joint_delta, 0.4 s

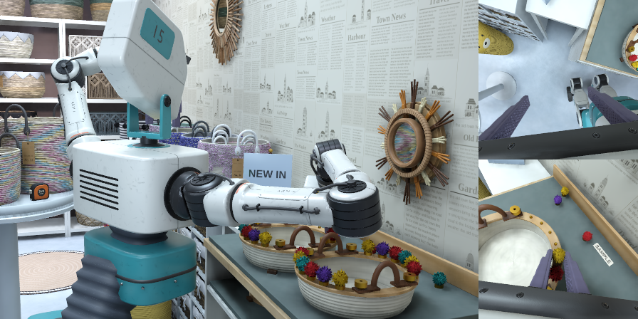R joints 111 80 -95 127 -90 68 -157, 461 -270 910, 50 25 -82, 45 -89 0, 25. L joints -3 143 36 87 -33 110 -152, 327 296 1156, 0 0 -100, 0 -100 0, 128. Torso joints 216. Base. Camera -646 -1027 1274, 70 70 -14, 71 -70 2

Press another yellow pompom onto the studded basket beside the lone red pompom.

R487501493502485486502475 L499501500499500500500500 B500500500
